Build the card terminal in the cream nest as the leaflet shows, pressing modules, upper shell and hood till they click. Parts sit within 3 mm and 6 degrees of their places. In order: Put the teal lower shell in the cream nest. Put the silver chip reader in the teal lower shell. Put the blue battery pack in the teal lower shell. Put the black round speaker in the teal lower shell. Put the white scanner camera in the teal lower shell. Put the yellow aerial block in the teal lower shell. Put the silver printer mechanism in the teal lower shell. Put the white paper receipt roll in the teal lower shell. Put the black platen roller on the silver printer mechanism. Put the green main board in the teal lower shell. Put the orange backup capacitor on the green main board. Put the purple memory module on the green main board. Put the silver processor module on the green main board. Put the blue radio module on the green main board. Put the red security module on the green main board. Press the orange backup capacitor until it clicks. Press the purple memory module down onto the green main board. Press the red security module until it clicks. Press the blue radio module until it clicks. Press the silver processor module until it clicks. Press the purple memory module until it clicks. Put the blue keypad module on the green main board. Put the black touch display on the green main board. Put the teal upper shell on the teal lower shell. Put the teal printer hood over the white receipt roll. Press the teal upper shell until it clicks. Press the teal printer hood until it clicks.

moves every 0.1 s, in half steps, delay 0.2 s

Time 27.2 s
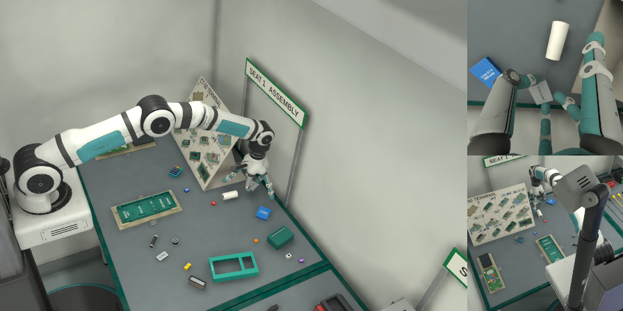C540 R536780547494600503533499594040t500471646i598469642m514519645r483526647l406470643e454678505

hold
hold
B499499500
Rt500504499r502491497l500499499 B491496500
B477490501
B464484502
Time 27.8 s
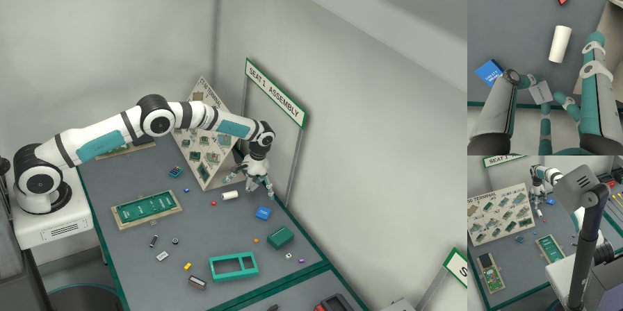C540 R536779546494600502533500594040t500471646i598469642m514519645r483526647l406470643e454677504

B457481502
B459483502
B469487502
B485493501
R501504504500500500500
